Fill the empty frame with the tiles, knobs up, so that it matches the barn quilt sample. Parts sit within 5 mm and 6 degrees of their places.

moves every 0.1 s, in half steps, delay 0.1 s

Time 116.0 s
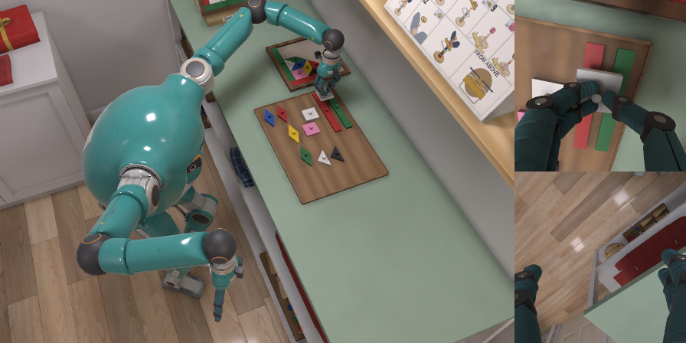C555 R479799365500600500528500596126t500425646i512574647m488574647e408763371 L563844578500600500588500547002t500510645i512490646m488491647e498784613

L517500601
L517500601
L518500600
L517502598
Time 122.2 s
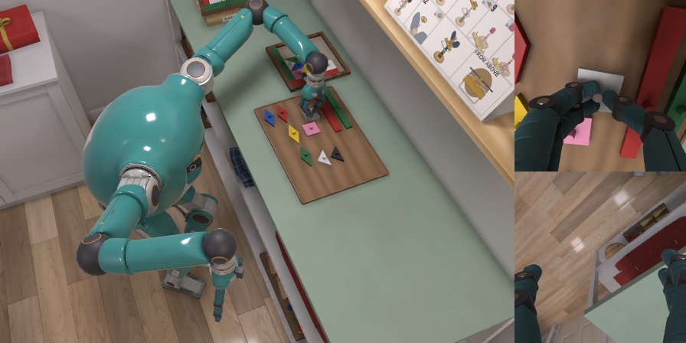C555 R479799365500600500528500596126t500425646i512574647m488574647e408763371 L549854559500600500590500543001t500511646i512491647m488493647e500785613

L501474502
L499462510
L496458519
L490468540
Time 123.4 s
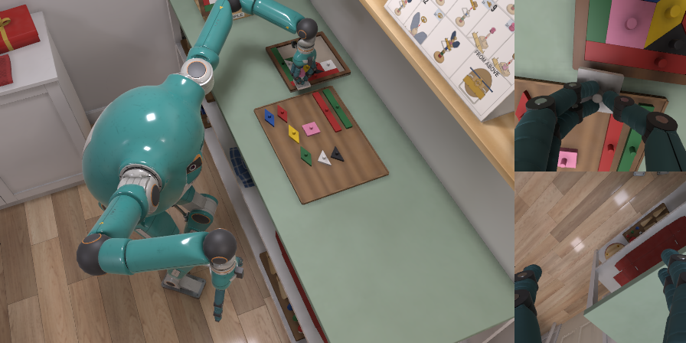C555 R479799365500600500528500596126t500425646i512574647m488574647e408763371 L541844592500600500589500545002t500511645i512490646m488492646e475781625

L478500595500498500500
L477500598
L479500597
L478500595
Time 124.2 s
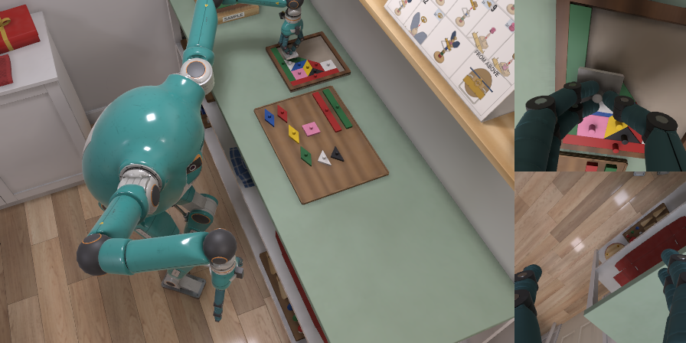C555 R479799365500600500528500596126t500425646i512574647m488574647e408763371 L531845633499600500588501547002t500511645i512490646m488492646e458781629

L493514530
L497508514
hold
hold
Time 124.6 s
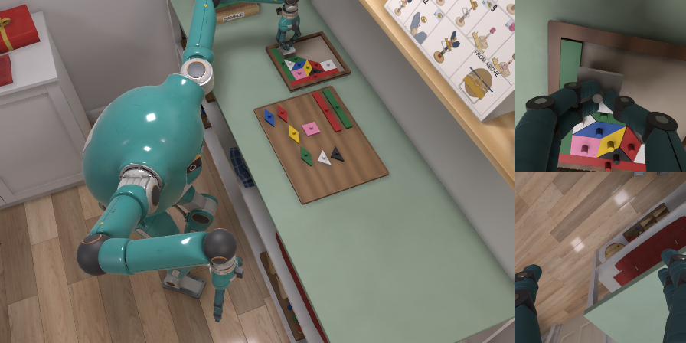C555 R479799365500600500528500596126t500425646i512574647m488574647e408763371 L529847640500600500588500548002t500511645i512490646m488492646e457781629

hold
L502510499
L501518497
L501524497
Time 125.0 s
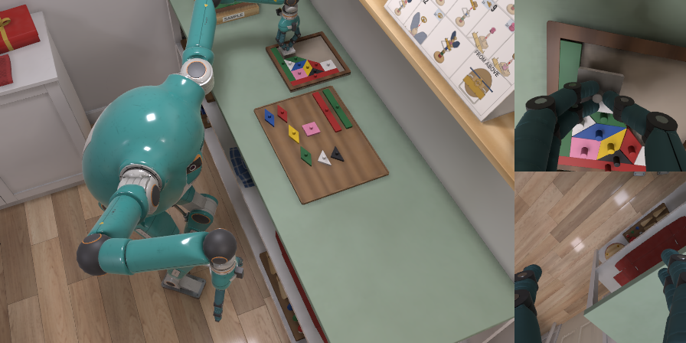C555 R479799365500600500528500596126t500425646i512574647m488574647e408763371 L529849640500600501588500548002t500511645i512490646m488492646e457781629

L502524499
L502520499
L499514498
L498510497
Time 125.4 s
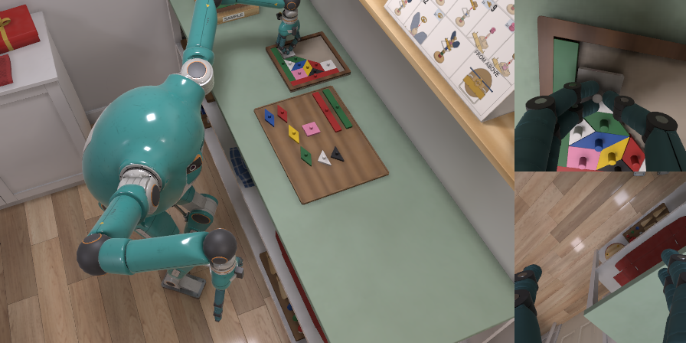C555 R479799365500600500528500596126t500425646i512574647m488574647e408763371 L530853640500600501588500547002t500511645i512490646m488492646e458781629

L498504497
hold
L500498500t500501500i500499500m500499500
L500498500t500502500i500497500m500497500
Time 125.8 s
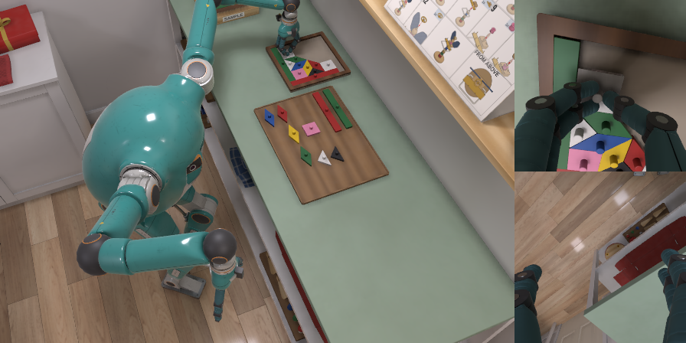C555 R479799365500600500528500596126t500425646i512574647m488574647e408763371 L529854640500600501588500548002t500511645i512490646m488492646e458781629

Lt500504500i500496500m500496500
hold
Li500497500m500496500
L500498500
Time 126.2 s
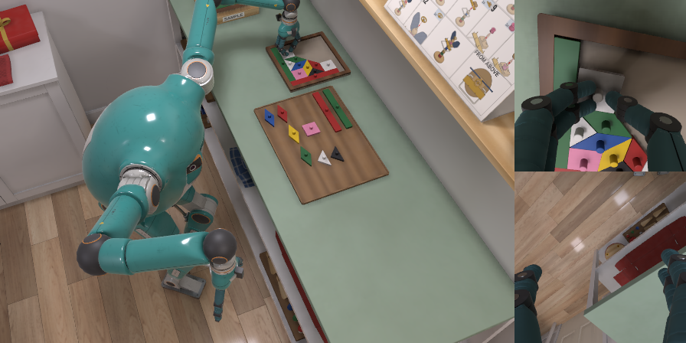C555 R479799365500600500528500596126t500425646i512574647m488574647e408763371 L529854640500600501588500548010t500515645i512487646m488488646e458781629

L500486500t500501500
L499472498e494504502
L501464490500502500500m500499500e494504502
L503460479500504500500e496502500
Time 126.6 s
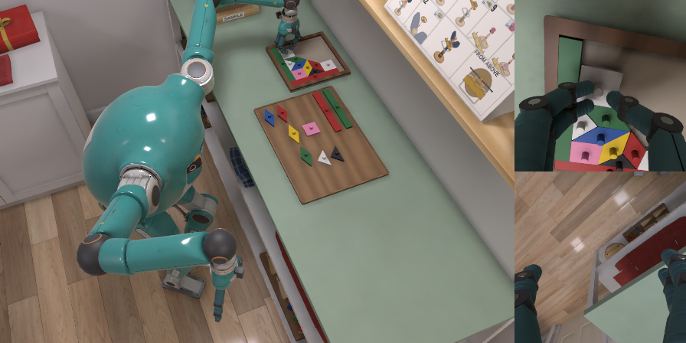C555 R479799365500600500528500596126t500425646i512574647m488574647e408763371 L529850639500600501588500548013t500516645i512485646m488486646e457781629

L505468459500508500500
L505480437500510500500
L508490419498510501500
L508498405498510501500
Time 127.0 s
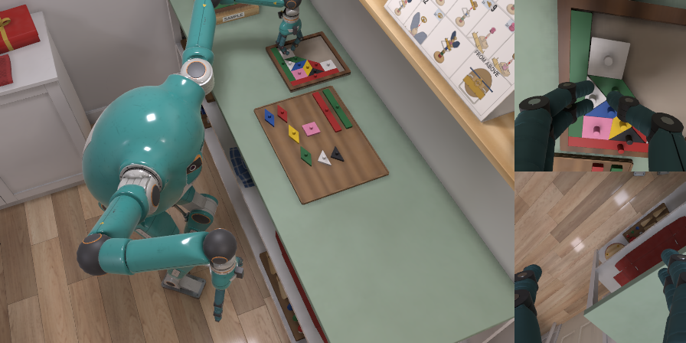C555 R479799365500600500528500596126t500425646i512574647m488574647e408764371 L530844629500600501591499542013t500516645i512485646m488485646e456781629

L509500399500512500500
L509500399500512500500e528506499
L509500399498510501500
L511500398498510501500
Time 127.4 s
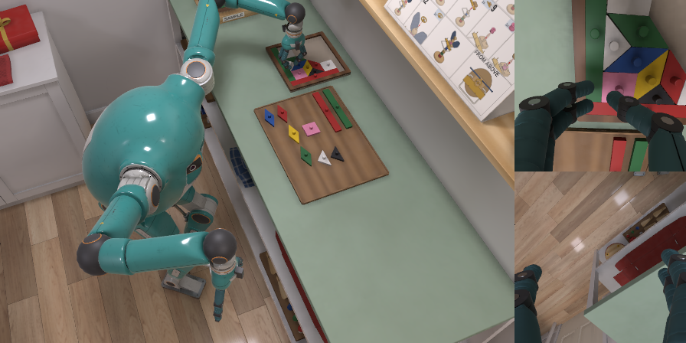C555 R479799365500600500528500596126t500425646i512574647m488574647e408763371 L533844607500600501594500534013t500516645i512485646m488485646e461781629

L509502399500512500500
L509500399500512500500
L509500399498510501500
L509502399498510501500
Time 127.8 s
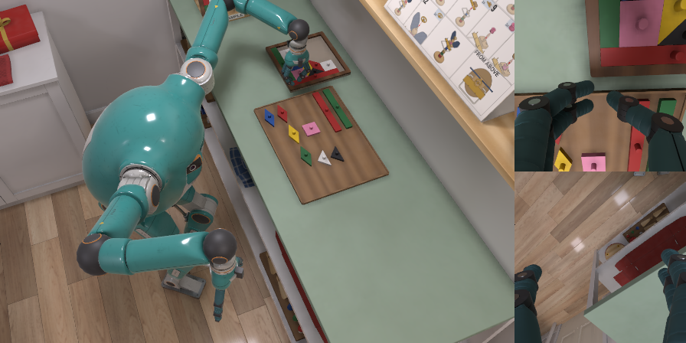C555 R479799365500600500528500596126t500425646i512574647m488574647e408763371 L535844585500600501596500527013t500516645i512485646m488485646e472781626

L509502399500512500500
L511500398499512498500
L509500399497510499500
L509500399498510501500e574500453
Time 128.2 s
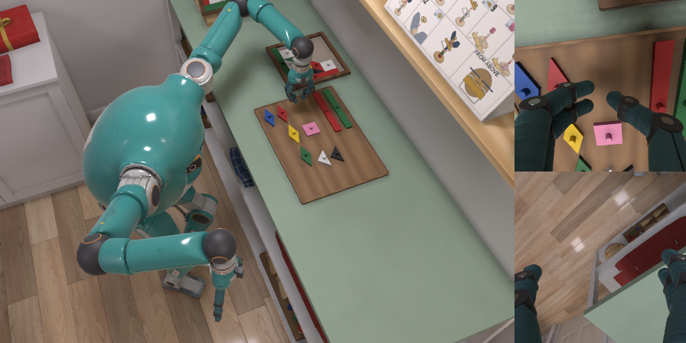C555 R479799365500600500528500596126t500425646i512574647m488574647e408763371 L537844563500600501598500519013t500516645i512485646m488485646e487782620

L509500399500510500500
L511498398500512500500
L509500399500512500500
L509502399500510500500
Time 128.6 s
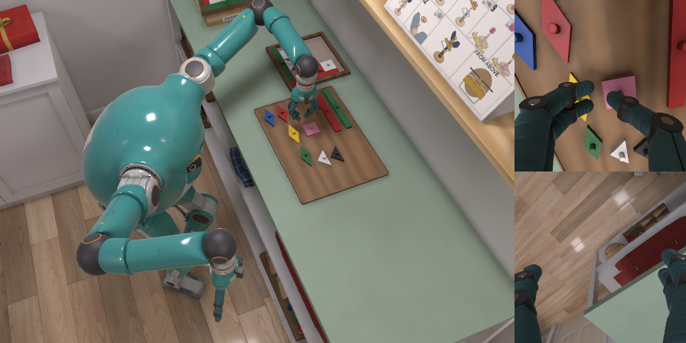C555 R479799365500600500528500596126t500425646i512574647m488574647e408763371 L539844542500600501599500510013t500516645i512485646m488485646e503783609

L509506399497510499500e560504424
L509510402497510499500e552498422
L508514412499512498500e545504426
L507516425500512500500
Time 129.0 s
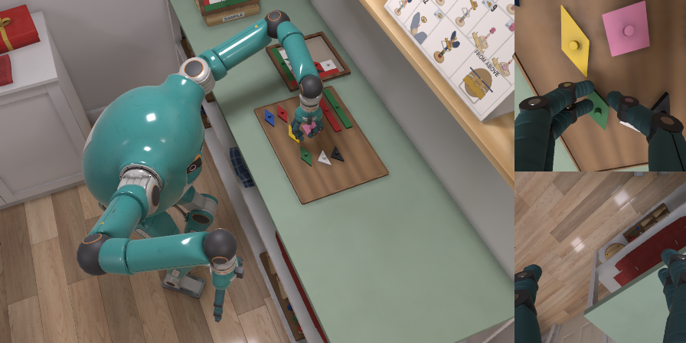C555 R479799365500600500528500596126t500425646i512574647m488574647e408763371 L541846520500600500600500503013t500516645i512485646m488485646e517783592

L504518447500508500500
L504516469500506500500
L503510486
hold
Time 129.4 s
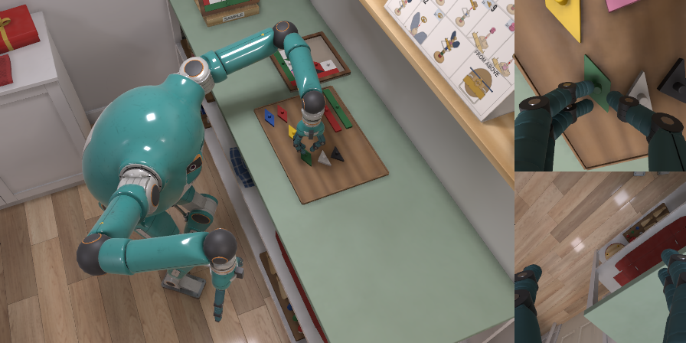C555 R479799365500600500528500596126t500425646i512574647m488574647e408763371 L543849510500600501600500497013t500516645i512485646m488485646e523786581

L500500500
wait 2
L498504501
L498510501
L500520500
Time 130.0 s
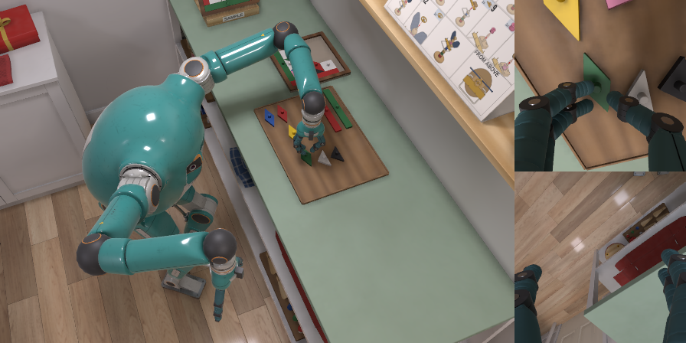C555 R479799365500600500528500596126t500425646i512574647m488574647e408763371 L542849510500600501600500497013t500516645i512485646m488485646e523786581

L499526498t500497500i500503500m500503500
L499522498i500504500m500504500
L500512500t500496500
Lt500496500i500504500m500504500
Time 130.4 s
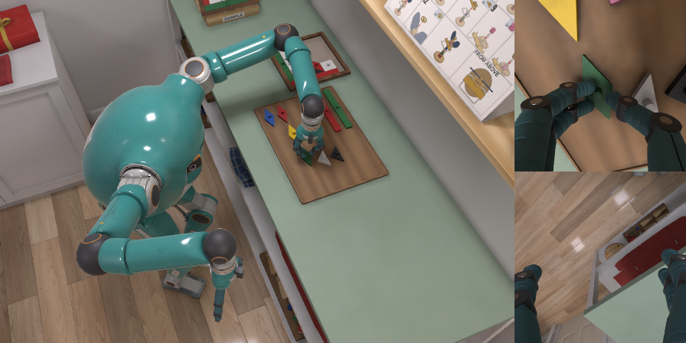C555 R479799365500600500528500596126t500425646i512574647m488574647e408763371 L542854510500600501600500497009t500514645i512487646m488487646e523788581

L500502500i500504500m500504500
Lt500496500i500504500m500504500
Lt500501500i500505500m500504500
L500498500i500505500m500505500
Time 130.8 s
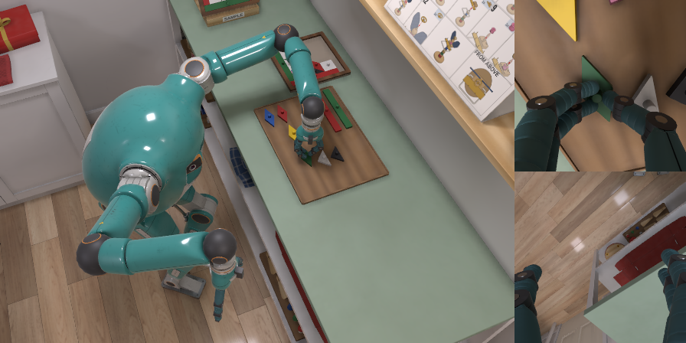C555 R479799365500600500528500596126t500425646i512574647m488574647e408763371 L542855510500600501600500497002t500510645i512491647m488491646e523788581

L500486500t500498499i500501499m500501499
L501474502
L502462511500494500500
L502460522500488500500
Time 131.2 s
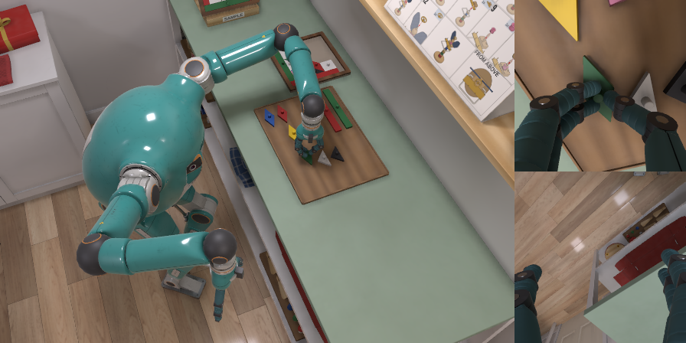C555 R479799365500600500528500596126t500425646i512574647m488574647e408763371 L542852510500600501600500497002t500511645i512492647m488492646e523787581

L506466543500480500500
L510478565500476500500
L515490583500474500500
L516498596500474500500e454492572
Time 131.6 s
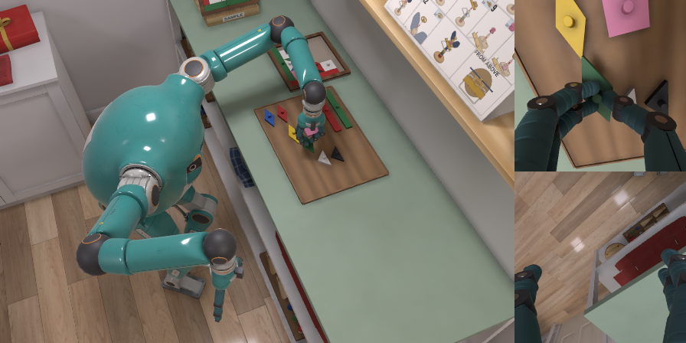C555 R479799365500600500528500596126t500425646i512574647m488574647e408763371 L544845519500600500600500510002t500510645i512491646m488491646e519784588

L516500604500474500500e448492571
L516498604500474500500e447494565
L519500604500474500500
L519500604500474500500
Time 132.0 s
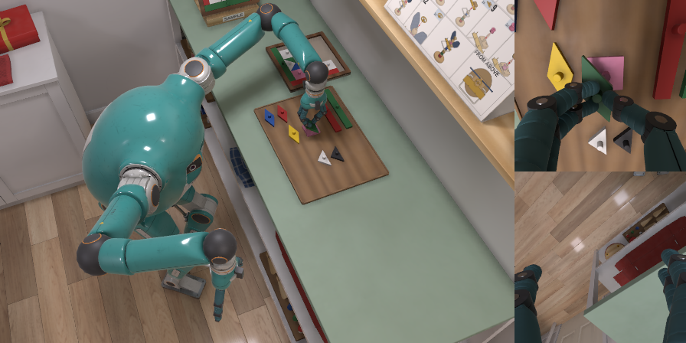C555 R479799365500600500528500596126t500425646i512574647m488574647e408764371 L547844540500600500596500529002t500510645i512491646m488491646e508783603

L518500602501474502500
L515500602503474501500
L516500604502474499500
L516500604500474500500
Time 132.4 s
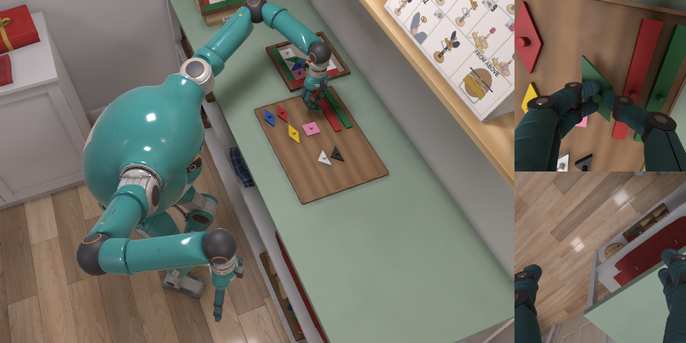C555 R479799365500600500528500596126t500425646i512574647m488574647e408764371 L551844563499600500588500547002t500510645i512491646m488491646e498783614

L518500602500474500500
L518500602502474499500
L518500602502474499500
L518500602500474500500
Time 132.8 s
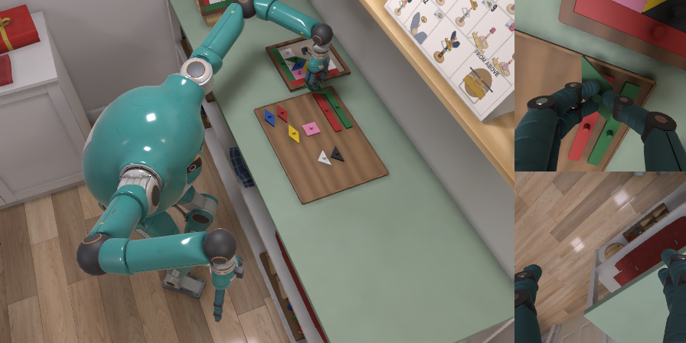C555 R479799365500600500528500596126t500425646i512574647m488574647e408764371 L554844585500600500577500563002t500510645i512491646m488491646e489783620

L516500604500474500500
L516500604502474499500
L518500602502474499500
L518502600502474499500
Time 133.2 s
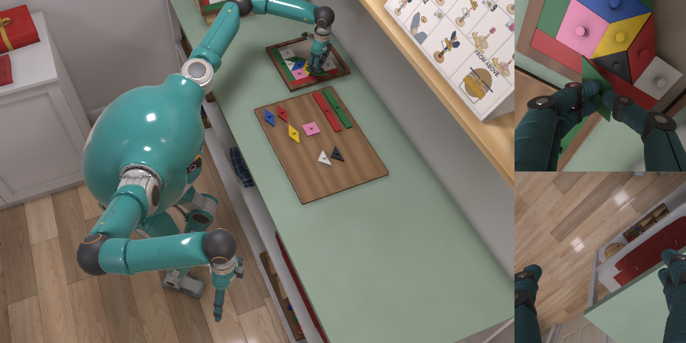C555 R479799365500600500528500596126t500425646i512574647m488574647e408764371 L558844608500600500563500577002t500510645i512491646m488491646e485783622

L515506590500474500500
L512510578500476500500
L510512553502480499500
L506514532502484499500
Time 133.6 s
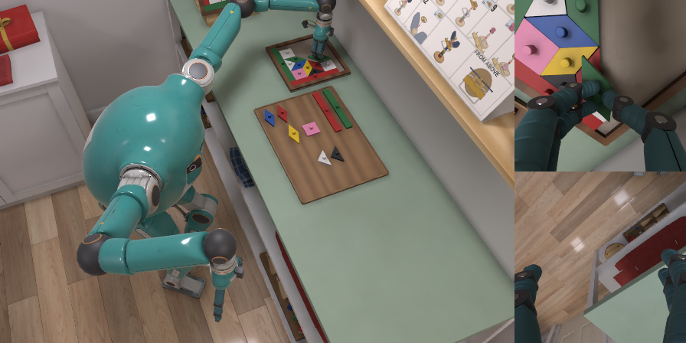C555 R479799365500600500528500596126t500425646i512574647m488574647e408764371 L561845627500600500548501588002t500510645i512491646m488491646e487785621

L502510515502490499500
hold
hold
hold
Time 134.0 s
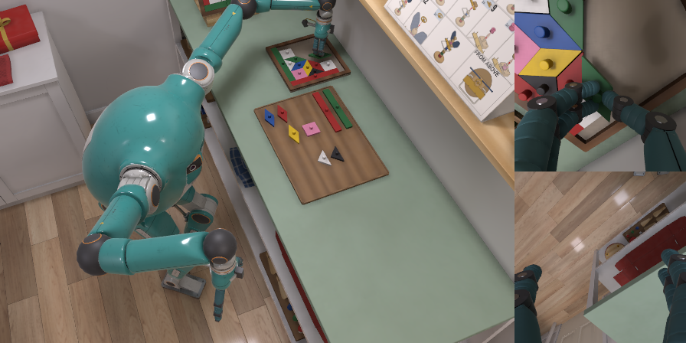C555 R479799365500600500528500596126t500425646i512574647m488574647e408763371 L561847632500600500541500591002t500510645i512491646m488491646e488785621

L500508500
L500516500
L499522498
L499524498
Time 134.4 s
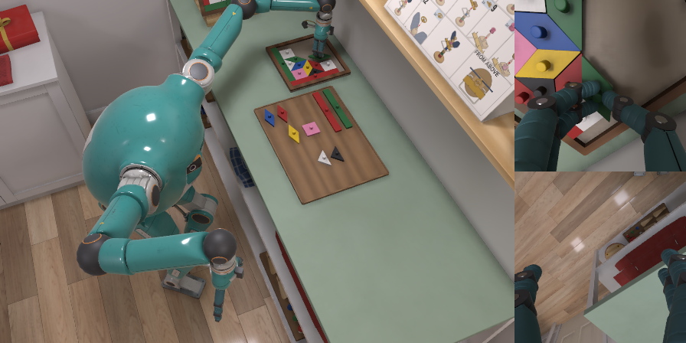C555 R479799365500600500528500596126t500425646i512574647m488574647e408763371 L561849632500600501541499591002t500510645i512491646m488491646e488786621

L500522500
L499516498
L501508497
Lt500499500m500501500
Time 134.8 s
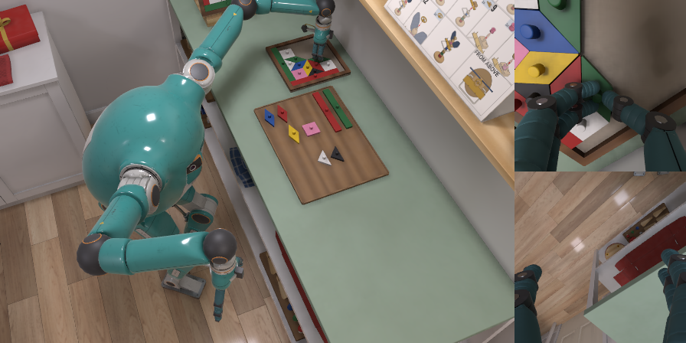C555 R479799365500600500528500596126t500425646i512574647m488574647e408763371 L561854631500600501541499591002t500510645i512491646m488491646e488786621

Lt500501500i500499500m500499500
L500498500t500503500i500496500m500496500
Lt500505500i500494500m500494500
hold
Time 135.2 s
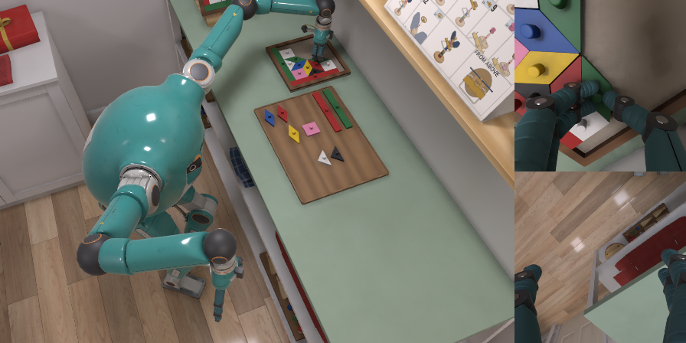C555 R479799365500600500528500596126t500425646i512574647m488574647e408763371 L561854631500600501541499591006t500512645i512489646m488489646e488786621

hold
hold
L500486500t500501500
L499472498498502501500
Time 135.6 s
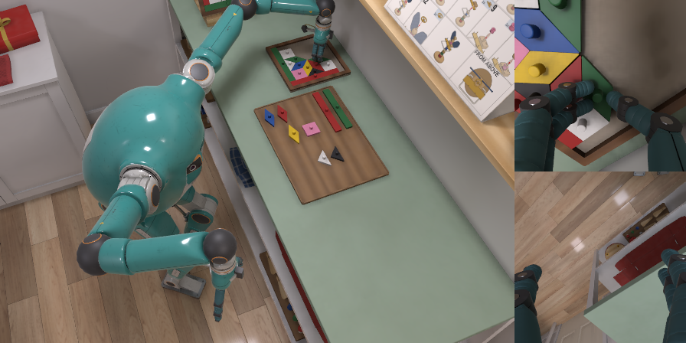C555 R479799365500600500528500596126t500425646i512574647m488574647e408763371 L561853631500600501541499591013t500516645i512485646m488485646e488786621

L495462492500504500500
L487460480500506500500
L477468460500510500500
L468482442500512500500
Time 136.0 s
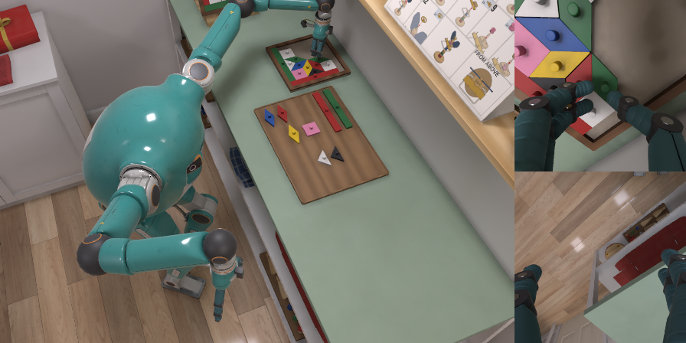C555 R479799365500600500528500596126t500425646i512574647m488574647e408763371 L559845628500600500544500590014t500516645i512485646m488485646e486785622

L459492424501514502500
L450498411501514502500
L447500406498512501500
L446500404498512501500
